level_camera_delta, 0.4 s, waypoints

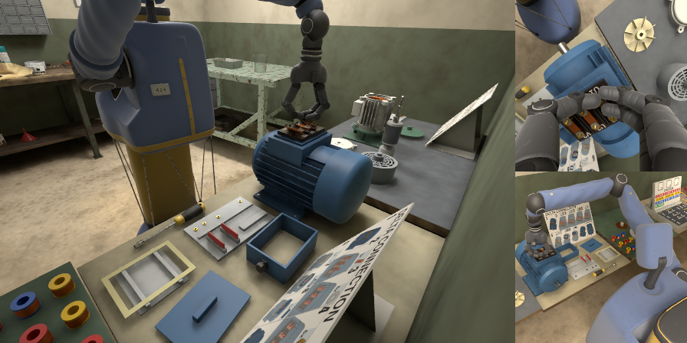R 155 269 802, 0 100 0, 99 0 16, 0, tips 0 -12 159, 15 5 158, -15 11 160. Camera 534, 1 51 86, 100 -2 0

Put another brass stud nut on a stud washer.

R502499500500531500500t500499500i500500500m500501501
